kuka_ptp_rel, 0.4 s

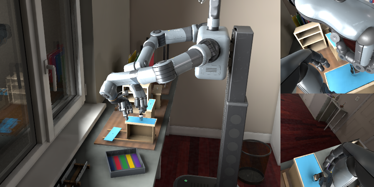R joints 85 10 -86 81 112 -48 -47, 403 239 196, 1 0 -100, -53 85 -1, 25, tips 17 26 124, 25 67 125, 6 67 125, -13 40 66. L joints 56 69 -72 91 127 -69 -64, 476 236 155, -34 0 -94, -1 100 0, 66, tips 17 -5 124, 27 -87 125, 6 -89 125, -13 -41 66. Torso joints 719. Base. Camera 99 1905 967, 17 -91 -37, -98 -18 1

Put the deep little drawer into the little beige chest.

R: PTP_REL {A1 1.32, A2 15.54, A3 -0.66, A4 18.69, A5 -0.05, A6 6.77, A7 8.09}
R: GRIP(24.9)
L: PTP_REL {A1 2.90, A2 7.75, A3 -3.60, A4 10.04, A5 -7.94, A6 10.32, A7 23.53}
L: GRIP(34.9)
L: SET_thumb({thumb_x 0.0, thumb_y -12.5, thumb_z 0.0})
L: SET_index({index_x -1.0, index_y 10.9, index_z 0.0})
L: SET_middle({middle_x 0.0, middle_y 12.9, middle_z 0.1})
SET_torso({t1 1.8})
